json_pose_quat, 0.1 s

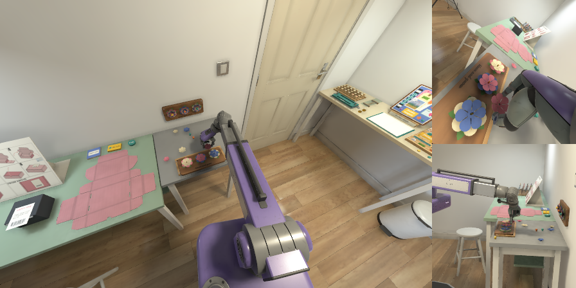R 621 127 81, 1 0 -100, -13 99 0, 21, tips 15 17 122, 15 70 123, 6 35 84, -8 31 76, -18 32 69. Base. Camera 32 160 816, 63 -10 -77, -15 -99 0
{"arm": {"position": [0.621, 0.127, 0.081], "rotation": [0.005, -0.064, 0.998, 0.001], "gripper": 0.021, "thumb": [0.015, 0.017, 0.122], "index": [0.015, 0.070, 0.123], "middle": [0.006, 0.035, 0.084], "ring": [-0.008, 0.031, 0.076], "little": [-0.018, 0.032, 0.069]}, "base": [0.000, 0.000, 0.000]}

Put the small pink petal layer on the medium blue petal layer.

{"arm": {"position": [0.599, 0.103, 0.080], "rotation": [-0.001, -0.112, 0.994, -0.002], "gripper": 0.017, "thumb": [0.015, 0.019, 0.122], "index": [0.015, 0.068, 0.123], "ring": [-0.008, 0.031, 0.075], "little": [-0.017, 0.032, 0.069]}}
